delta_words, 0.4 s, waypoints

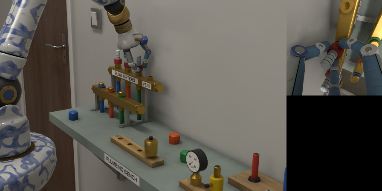R -15 341 1548, 33 92 22, -92 36 -14, 23, tips 0 -17 146, 19 7 146, -18 11 147. Base. Camera 541, 0 28 96, 100 0 0

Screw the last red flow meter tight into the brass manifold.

R left 2 away 1 tipaway 17 cw 47 tipleft 12 close 15t500511494i479496491m516490491 B500500500
